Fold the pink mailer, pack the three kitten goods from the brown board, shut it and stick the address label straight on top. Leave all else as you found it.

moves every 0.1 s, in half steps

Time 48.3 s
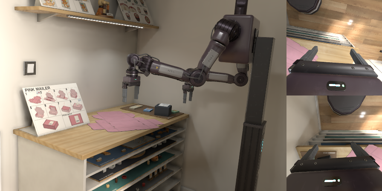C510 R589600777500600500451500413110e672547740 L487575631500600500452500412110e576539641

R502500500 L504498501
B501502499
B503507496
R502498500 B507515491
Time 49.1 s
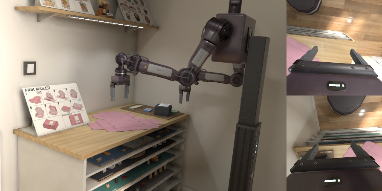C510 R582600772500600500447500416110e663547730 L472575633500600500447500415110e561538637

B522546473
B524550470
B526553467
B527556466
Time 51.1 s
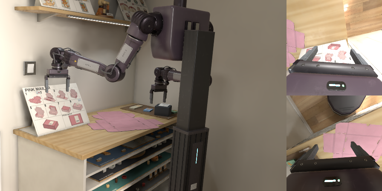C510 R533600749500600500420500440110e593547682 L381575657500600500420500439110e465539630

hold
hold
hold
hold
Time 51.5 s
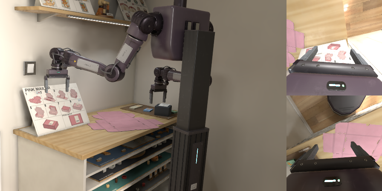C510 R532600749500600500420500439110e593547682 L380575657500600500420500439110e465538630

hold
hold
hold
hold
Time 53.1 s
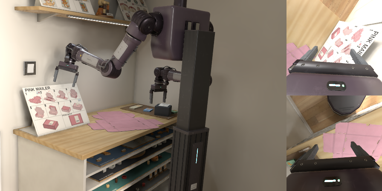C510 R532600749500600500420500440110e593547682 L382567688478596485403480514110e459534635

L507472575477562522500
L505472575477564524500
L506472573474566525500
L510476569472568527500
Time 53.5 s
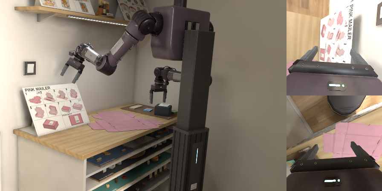C510 R532600749500600500420500440110e594547682 L383562703456588484423472557110e453530635

L515484564470568527500
L521494557469568524500
L525506550465568521500
L530518541463568519500
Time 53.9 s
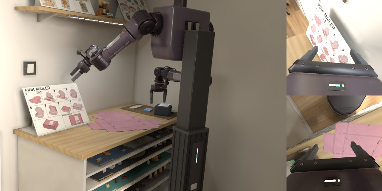C510 R532600749500600500420500440110e594547682 L387561717432573494474484595110e445523634

L537526538467568514500
L547530540472568509500e470464496
L560530545477570503500e469458502
L576532546483570494500e469456504
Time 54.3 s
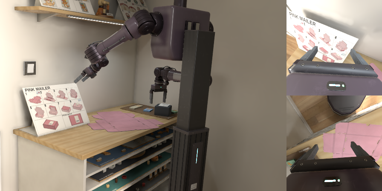C510 R532600749500600500420500440110e594547682 L398568727430570517527505596110e438515632

L596534542487568485500e472454507
L607534528486564477500e474452507
L611532506485556472500e476454505
L608532483484548470500e479456504
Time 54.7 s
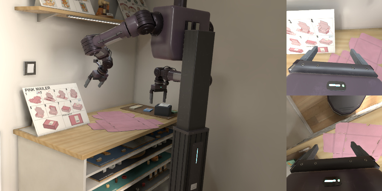C510 R532600749500600500420500440110e594547682 L418576731452581534564506576110e432505632

L599530465480540467500e482458507
L590528449478534469500e485462503
L582524437475528470500e487466502
L569520430475520472500e489468502
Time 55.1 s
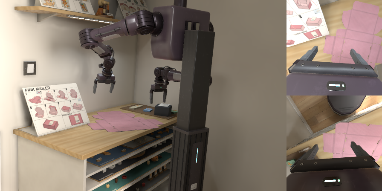C510 R532600749500600500420500440110e594547682 L437583720480594529583501556110e428496632

L560514428474516476500e491470504
L551508431476512479500e493474505
L541504437479510481500e494480499
L532502443481506484500e496486499
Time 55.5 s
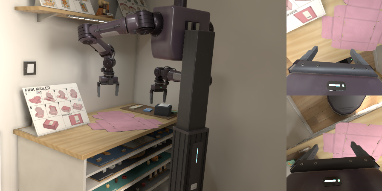C510 R532600749500600500420500440110e593547682 L448585703499599511588495547110e426490631

L526500452484504487500e497486504
L519498465487504491500e497488504
L513498478493502494500e499494504
L506498489496500497500
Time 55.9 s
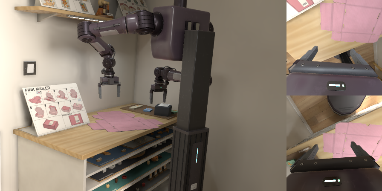C510 R532600749500600500420500440110e593547682 L452586697506600503589494546110e426488630

hold
hold
hold
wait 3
L506498499
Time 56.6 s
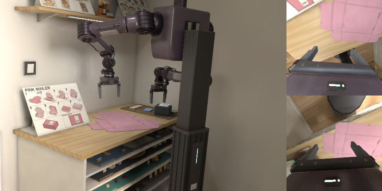C510 R532600749500600500420500440110e593547682 L452585696506600503589494546110e426488630

hold
hold
hold
R500492500511484504492
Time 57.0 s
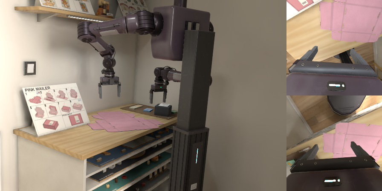C510 R532599750500600501421500438110e593547682 L452585697506600503589494546110e426488630

R498486502524464511478
R498480502535448517500
R496474499543436521463
R494470499547430522500
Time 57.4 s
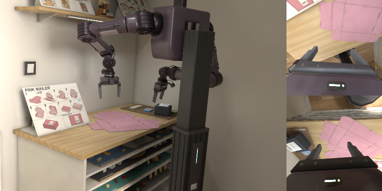C510 R531595750481595525452514413080e609544680 L452585696506600503589494546110e426488630

R490468498547428522477
R489470496545428519500
R489472492544428515500
R490472490543426509500
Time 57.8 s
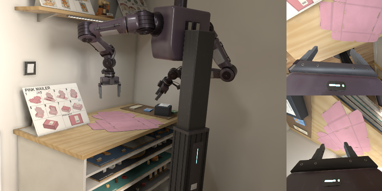C510 R528588749452580536500542409064e632533687 L452585697506600503589494546110e426488631

R492474488540424504500 L500498498
R493476486540424502500
R495478483541424498500
R496482481538422492500
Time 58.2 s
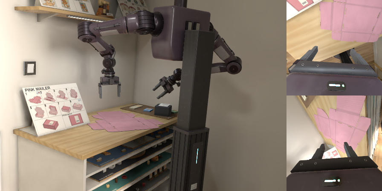C510 R527583745434571525547565441064e644522700 L452585697506600503589494546110e426488630

R498488479534424484500
R500494482530426475500
R502496480529428469500
R506500481526430462500
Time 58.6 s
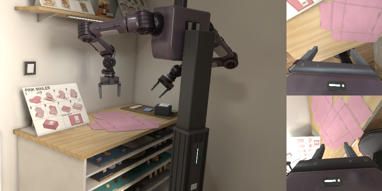C510 R527582741440580506579560493064e643515717 L452585697506600503589494546110e426488630

R508504479523434458500
R509506484515450456500
R509506486507464456500
R507506487504472460500
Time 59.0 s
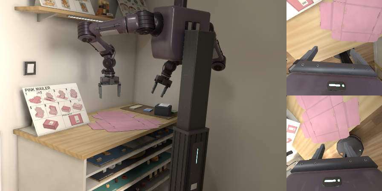C510 R529584738468595497590532529064e628521731 L452585697506600503589494546110e426488630

R502504488503476464500e402500568
R502504488502478468500e414456591
R506502493504482472500e424432591
R509502496503488476500e435436570
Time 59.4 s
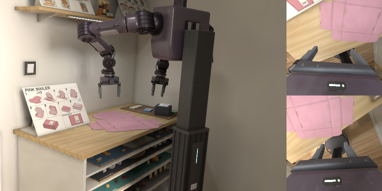C510 R529585736491599497589510544064e610514747 L452585697506600503589494546110e426488630

R508500500503494486500e460464537
Re485490511
hold
hold
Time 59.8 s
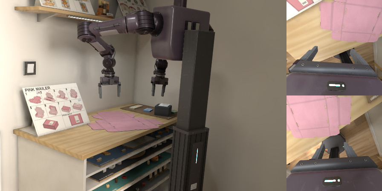C510 R530585737495600497589506545064e605509752 L452585696506600503589494546110e426488630

hold
hold
R500504498 L500504498
R501514496e498516502 L502514498e501516504
